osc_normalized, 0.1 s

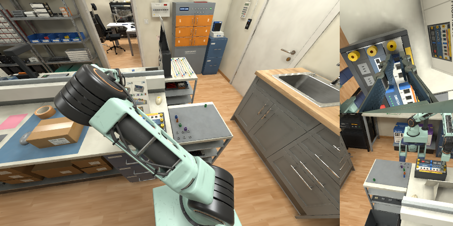R 529 274 134, 0 0 -100, 100 -8 0, 16. Base. Camera -3 118 677, 68 -14 -72, -21 -98 0

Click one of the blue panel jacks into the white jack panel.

[0.000, 0.000, -0.019, 0.000, 0.000, 0.000, 1.00, 0.000, 0.001, 0.001]
